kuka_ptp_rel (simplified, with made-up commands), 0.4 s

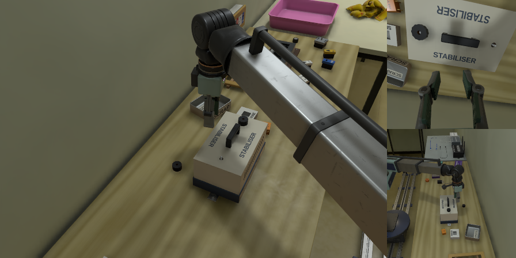R joints 32 100 181 181 0 -100 -45, 735 -434 158, 0 0 -100, -22 98 0, 42. Torso joints 552. Camera 487 101 639, 37 -65 -67, -88 -47 -3

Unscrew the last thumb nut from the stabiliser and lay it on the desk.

PTP_REL {A1 4.21, A2 0.01, A3 -2.6, A4 -2.6, A5 -0.18, A6 -0.20, A7 12.75}
